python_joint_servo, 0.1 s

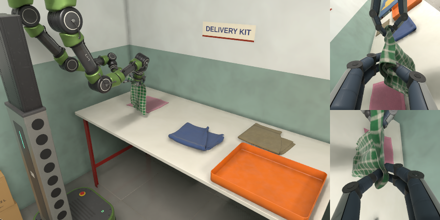R joints -2 17 90 22 -106 -11, 644 -97 1102, 59 47 -66, 75 0 67, 0, tips 0 -11 145, 12 6 145, -12 4 146. L joints -1 26 65 44 -103 -36, 644 16 1101, 32 -88 -35, -74 0 -67, 0, tips 0 10 146, 12 -8 147, -12 -7 147. Torso joints 842. Base. Camera -529 -1392 1704, 67 61 -43, 67 -75 -2
right.servo_j([-0.038, 0.290, 1.570, 0.386, -1.854, -0.183])
right.gripper.move(0.000)
right.move_thumb(0.000, -0.011, 0.145)
right.move_index(0.012, 0.006, 0.145)
right.move_middle(-0.012, 0.004, 0.146)
left.servo_j([-0.015, 0.454, 1.126, 0.769, -1.797, -0.637])
left.gripper.move(0.000)
left.move_thumb(0.000, 0.010, 0.146)
left.move_index(0.012, -0.008, 0.147)
left.move_middle(-0.012, -0.007, 0.147)
torso.move(0.842)
base.move(0.000, 0.000, 0.000)

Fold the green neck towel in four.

right.servo_j([-0.037, 0.290, 1.569, 0.385, -1.853, -0.186])
right.move_thumb(0.000, 0.015, 0.130)
right.move_index(0.012, -0.011, 0.136)
right.move_middle(-0.012, -0.016, 0.136)
left.servo_j([-0.014, 0.456, 1.124, 0.769, -1.798, -0.638])
left.move_thumb(0.000, -0.020, 0.128)
left.move_index(0.012, 0.016, 0.134)
left.move_middle(-0.012, 0.017, 0.135)
